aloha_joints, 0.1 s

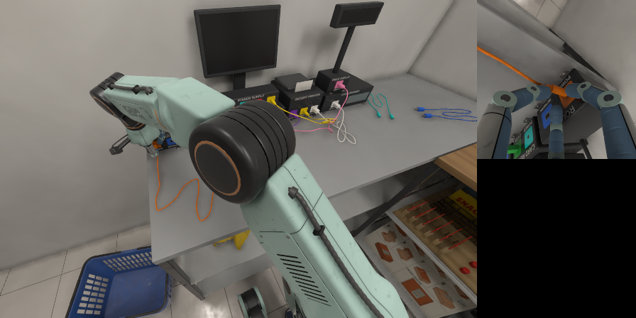R joints -31 32 60 -22 60 33, 630 289 54, 37 -3 -93, 93 9 36, 25, tips 0 -17 145, 19 11 146, -20 11 147. Torso joints 48. Base. Head -21 47. Camera 89 182 491, 64 -24 -73, -35 -94 0
[-0.540, 0.557, 1.038, -0.379, 1.048, 0.571, 0.18, 0.000, -0.017, 0.145, 0.019, 0.011, 0.146, -0.020, 0.011, 0.147, 0.048, 0.000, 0.000, 0.000, -0.360, 0.820]

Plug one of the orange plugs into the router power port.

[-0.555, 0.579, 0.985, -0.397, 1.124, 0.345, 0.20, 0.000, -0.022, 0.146, 0.019, 0.011, 0.146, -0.020, 0.011, 0.147, 0.048, 0.000, 0.000, 0.000, -0.360, 0.820]
